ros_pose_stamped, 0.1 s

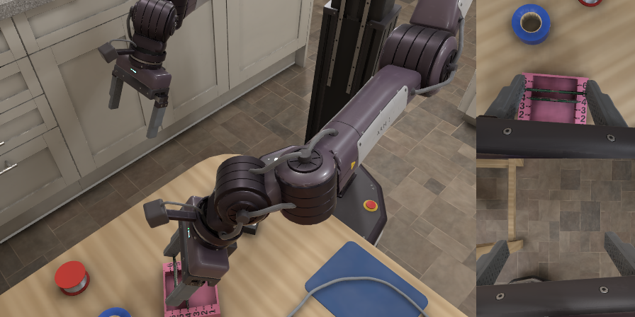R 477 -234 68, 41 -11 -91, -12 -99 7, 110. L 699 67 73, 34 -37 -86, -73 -69 0, 69. Camera 892 326 662, -55 -39 -74, -57 82 -1
right_pose: {position: {x: 0.4773, y: -0.2339, z: 0.0682}, orientation: {x: 0.975, y: -0.050, z: 0.210, w: 0.046}}
right_gripper: {position: 0.1100}
left_pose: {position: {x: 0.6987, y: 0.0667, z: 0.0734}, orientation: {x: 0.887, y: -0.381, z: 0.239, w: 0.105}}
left_gripper: {position: 0.0691}

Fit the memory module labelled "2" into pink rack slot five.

right_pose: {position: {x: 0.4773, y: -0.2339, z: 0.0683}, orientation: {x: 0.975, y: -0.050, z: 0.210, w: 0.046}}
left_pose: {position: {x: 0.6988, y: 0.0666, z: 0.0693}, orientation: {x: 0.887, y: -0.381, z: 0.239, w: 0.105}}
left_gripper: {position: 0.0641}
